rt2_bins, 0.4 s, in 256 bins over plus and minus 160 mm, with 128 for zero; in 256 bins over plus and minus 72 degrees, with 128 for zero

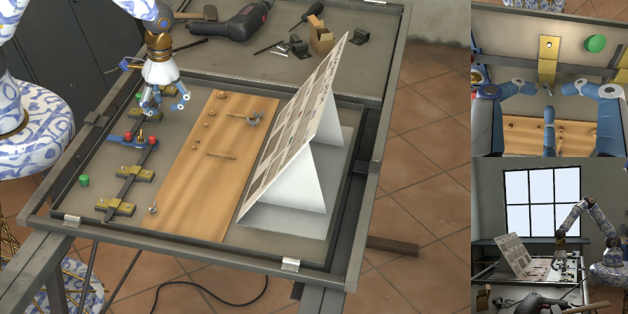R 428 168 931, 0 -1 -100, 40 91 -1, 41, tips 0 -29 133, 25 14 133, -24 14 132. Base. Camera 1014 -1362 2024, -20 77 -61, 97 26 1

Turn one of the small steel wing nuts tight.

0 113 112 128 128 128 128 183 128 128 127 128 128 128 128 128 128 128 128 128
